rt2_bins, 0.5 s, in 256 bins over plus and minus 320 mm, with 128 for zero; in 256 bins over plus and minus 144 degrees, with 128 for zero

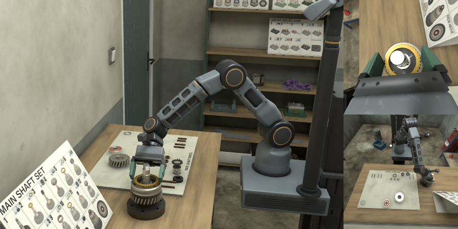R 516 320 135, 1 79 -61, 100 -1 0, 89. Base. Camera 269 1510 793, 13 -93 -34, -99 -15 2

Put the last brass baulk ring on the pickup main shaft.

0 128 128 127 128 128 128 0 128 128 128
